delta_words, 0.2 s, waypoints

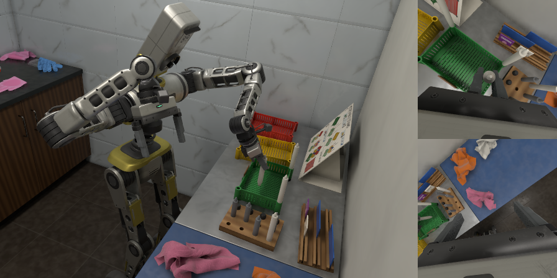R -78 495 761, 29 91 -30, -72 0 -69, 110. L 280 747 1061, 58 82 2, 4 0 -100, 19. Base. Camera 936, 4 52 85, 100 -9 0

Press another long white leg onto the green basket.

R right 0 L right 2 down 1 away 57 ccw 9 close 19 B500500500
